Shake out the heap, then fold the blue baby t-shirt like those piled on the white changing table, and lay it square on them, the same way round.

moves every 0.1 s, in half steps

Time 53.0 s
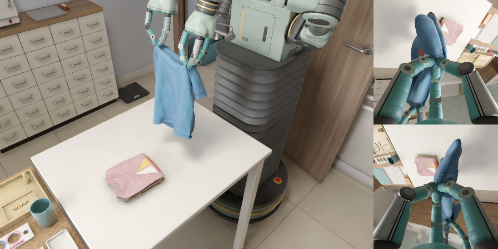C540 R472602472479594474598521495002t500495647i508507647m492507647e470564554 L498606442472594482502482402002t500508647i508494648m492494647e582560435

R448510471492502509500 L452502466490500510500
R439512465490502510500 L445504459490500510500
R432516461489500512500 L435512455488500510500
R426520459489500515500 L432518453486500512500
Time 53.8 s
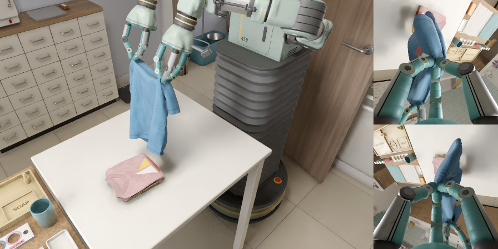C540 R454610461469589466595530492002t500495647i508507647m492507647e468572550 L480612431463589474505474404002t500508647i508494648m492494647e572569435

R525592523508500491500 L532592519507500490500
R538604533511500488500 L543604527509500487500
R545604537514500488500 L551604531512502484500
R549600541515498487500 L553600534512502484500
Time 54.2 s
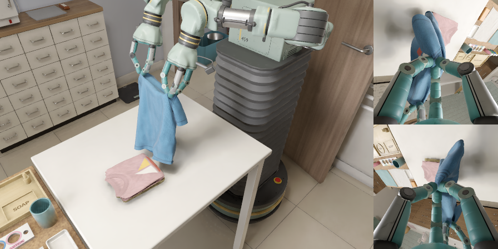C540 R459623464474592470596526493002t500495647i508507647m492507647e464579551 L485626434467592478504478403002t500508647i508494648m492494647e574575431

R557592545515498487500 L561592538512502484500
R564588549515496487500 L568588542512502484500
R570584551514496485500 L574584544512504484500
R572584551515496484500 L576582544514504483500
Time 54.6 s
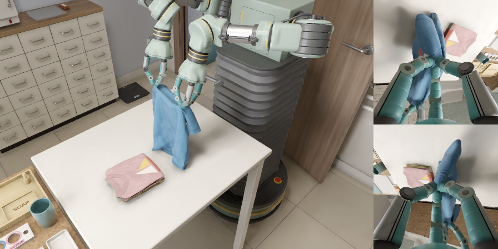C540 R470640471482596477598518497002t500495647i508507647m492507647e461586552 L496642441475596485501485401002t500508647i508494648m492494647e577580427

R572586551515498484500 L574582544512504484500
R568584550515498487500 L572582543512504484500
R567584549514498488500 L569580543511504485500
R564582549514496488500 L568580542511504485500
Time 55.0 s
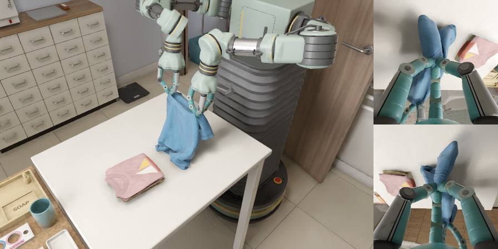C540 R482654478490598484600510499002t500495647i508507647m492507647e459594552 L508656448483598492498492400002t500508647i508494648m492494647e581586423

R564580549514496488500 L566576540511502485500
R561576546512496490500 L564574540511502488500
R559572545510498490500 L561570538511502488500
R557568542510498490500 L559568536508504488500
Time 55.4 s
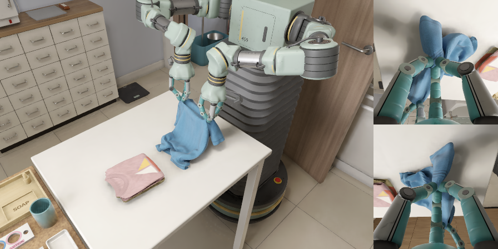C540 R492666485497599490600504501002t500495647i508507647m492507647e458603551 L518668454489599499497498400002t500508647i508494648m492494647e583592421

R555564541510498490500 L556564534508504488500
R551560539510498493500 L552558532507504490500
R547554538510498493500 L549552532505502491500
R545550537507498493500 L546548530507502493500
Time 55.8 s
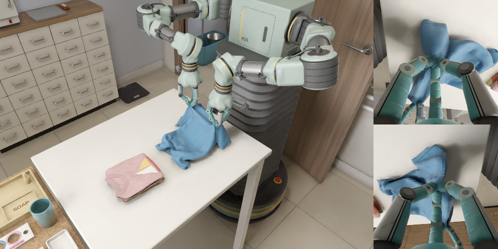C540 R501676490502600494600498502002t500495647i508507647m492507647e459611550 L526678459495600503495503400002t500508647i508494648m492494647e584598419

R542546534507498493500 L545544528507502493500
R538542533507498493500 L540542524505502494500
R533540529 L538538524504502493500
R532536527507498496500 L533534523503502494500
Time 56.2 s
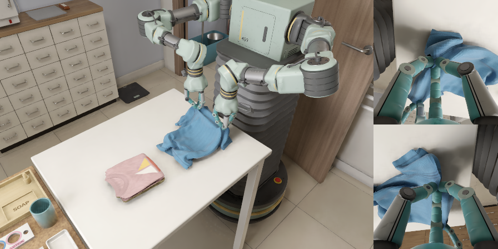C540 R508683495506600498600494503002t500495647i508507647m492507647e459617549 L533685463498600506495506400002t500507647i508494648m492494647e586603418

R529532525 L530530520503502494500
R526528525504498496500 L529528519504502496500
R525526523504498496500 L526526516504502496500
R523524522504498496500 L526522516
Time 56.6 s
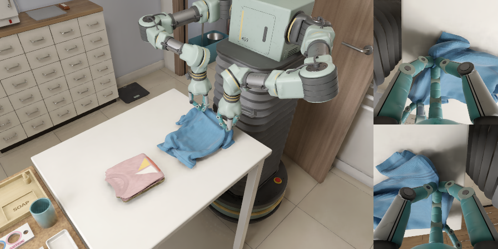C540 R512688498508600500600492503002t500495647i508507647m492507647e460621548 L537690466501600509494509401002t500507647i508494648m492494647e586607418

R522522521 L525520515501502496500
R518520519504498498500 L523518513501502496500
R513514515 L516514509
hold
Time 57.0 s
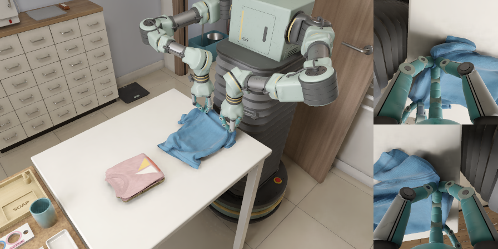C540 R515692500509600501599491504002t500495647i508507647m492507647e461624548 L541693468503599510494510401002t500507647i508494648m492494647e587609418

hold
hold
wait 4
R503502508501498499500 L507500504
R506502511 L510502507501502499500
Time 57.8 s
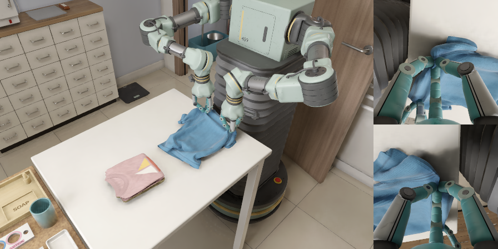C540 R516692500510599502599490504002t500495647i508507647m492507647e461625548 L541693469503599510494510401002t500507647i508494648m492494647e587609418

R510504515 L513504509
R513506518501498499500 L516504512501504499500
R516508521503498497500 L519506515500504497500
R518510522 L520508516501504496500
